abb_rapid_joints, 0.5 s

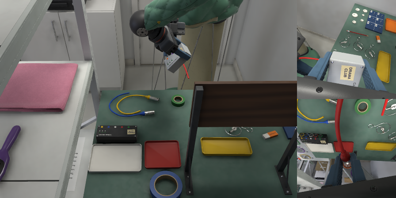R joints 127 -9 -114 120 -112 45 -100, 483 338 257, 39 40 -83, -86 48 -18, 18. L joints -35 133 21 126 127 -100 15, 473 409 300, -67 35 -66, 50 86 -5, 60. Torso joints 736. Camera 1157 1017 924, -46 -55 -69, -76 65 -1
T_ROB_R: MoveAbsJ [127.4,-8.6,-113.6,119.8,-112.4,44.8,-99.7], vmax, fine, tool0;
T_ROB_R: g_MoveTo 17.6;
T_ROB_L: MoveAbsJ [-34.8,133.3,20.9,126.1,126.5,-99.6,15.3], vmax, fine, tool0;
T_ROB_L: g_MoveTo 60.4;
Set_torso [736.1];

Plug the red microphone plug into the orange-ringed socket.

T_ROB_R: MoveAbsJ [127.7,-8.5,-113.4,119.9,-111.5,44.8,-100.2], vmax, fine, tool0;
T_ROB_R: g_MoveTo 0.4;
T_ROB_L: MoveAbsJ [-34.5,133.4,20.7,126.2,126.2,-99.3,16.2], vmax, fine, tool0;
T_ROB_L: g_MoveTo 49.7;
